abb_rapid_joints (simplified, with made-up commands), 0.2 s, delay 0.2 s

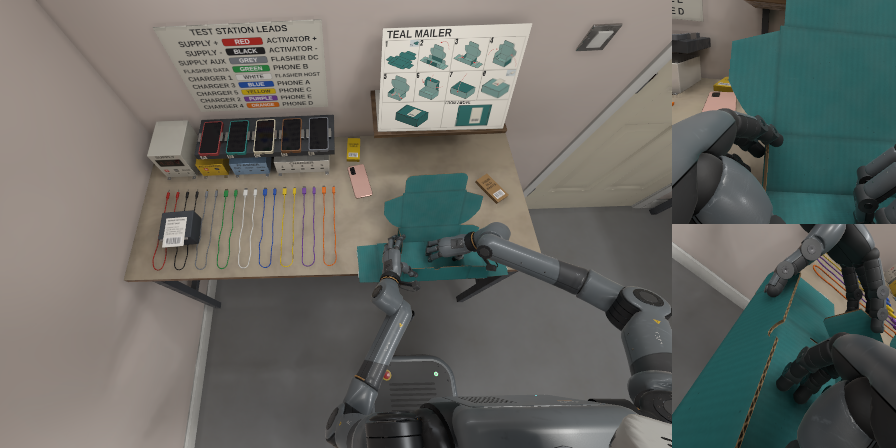R joints 47 41 -70 86 88 -42 -46, 537 -52 839, 2 1 -100, 10 100 1, 70, tips 16 4 123, 28 90 125, 6 90 125, -16 90 121. L joints -8 20 -32 100 -13 -23 80, 534 81 881, 33 -63 -70, -94 -31 -17, 96, tips 17 22 117, 30 -114 119, 6 -118 119, -18 -108 120. Torso joints 770. Base. Camera 191 300 1940, 41 2 -91, -2 -100 -3
T_ROB_R: MoveAbsJ [46.7,41.4,-70.2,85.9,87.9,-41.6,-46.0], v10, fine, tool0;
T_ROB_R: g_MoveTo 69.9;
T_ROB_R: Set_thumb [16.4,3.7,123.4];
T_ROB_R: Set_index [27.5,90.1,124.8];
T_ROB_R: Set_middle [5.6,90.1,124.6];
T_ROB_R: Set_ring [-16.5,90.2,120.7];
T_ROB_L: MoveAbsJ [-7.8,19.6,-32.4,99.5,-12.7,-22.6,79.6], v10, fine, tool0;
T_ROB_L: g_MoveTo 96.0;
T_ROB_L: Set_thumb [17.2,21.7,117.4];
T_ROB_L: Set_index [29.9,-113.5,119.3];
T_ROB_L: Set_middle [5.6,-117.5,118.9];
T_ROB_L: Set_ring [-18.1,-107.8,120.5];
Set_torso [770.5];
Set_base [0.0,0.0,0.0];

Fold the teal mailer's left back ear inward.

T_ROB_R: MoveAbsJ [46.5,40.8,-70.3,84.8,88.2,-41.6,-46.6], v30, fine, tool0;
T_ROB_R: g_MoveTo 68.8;
T_ROB_R: Set_thumb [17.2,5.8,123.8];
T_ROB_R: Set_index [27.4,90.3,124.8];
T_ROB_R: Set_middle [5.6,90.1,124.5];
T_ROB_R: Set_ring [-16.8,89.6,120.7];
T_ROB_L: MoveAbsJ [-9.1,18.4,-32.7,100.3,-13.4,-24.4,79.8], v80, fine, tool0;
T_ROB_L: Set_thumb [17.2,20.5,117.3];
T_ROB_L: Set_index [29.9,-111.9,119.3];
T_ROB_L: Set_middle [5.6,-113.5,120.8];
T_ROB_L: Set_ring [-17.8,-107.6,120.6];
